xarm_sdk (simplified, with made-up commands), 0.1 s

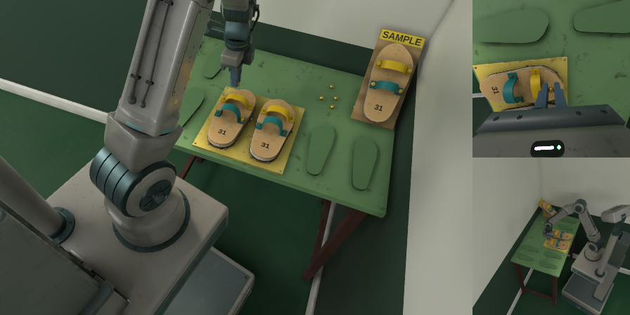R 509 78 85, 0 0 -100, 98 22 0, 11. Base. Camera -94 -294 700, 50 29 -82, 55 -84 3
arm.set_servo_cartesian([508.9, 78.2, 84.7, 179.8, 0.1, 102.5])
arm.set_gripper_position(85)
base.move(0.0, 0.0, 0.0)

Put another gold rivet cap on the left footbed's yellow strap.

arm.set_servo_cartesian([472.8, 95.2, 73.7, 180.0, 0.0, 102.5])
arm.set_gripper_position(0)
